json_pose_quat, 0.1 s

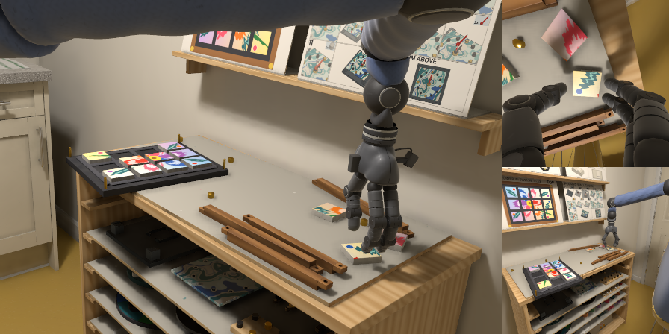R 651 -604 61, 0 1 -100, -67 -74 0, 64, tips 0 -44 177, 15 43 178, -15 42 178. Base. Camera -245 -902 493, 80 50 -33, 55 -83 7
{"arm": {"position": [0.651, -0.604, 0.061], "rotation": [0.003, -0.934, 0.357, 0.002], "gripper": 0.064, "thumb": [0.000, -0.044, 0.177], "index": [0.015, 0.043, 0.178], "middle": [-0.015, 0.042, 0.178]}, "base": [0.000, 0.000, 0.000]}

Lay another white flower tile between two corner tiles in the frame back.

{"arm": {"position": [0.648, -0.604, 0.046], "rotation": [0.000, -0.933, 0.360, -0.001], "middle": [-0.015, 0.043, 0.178]}}
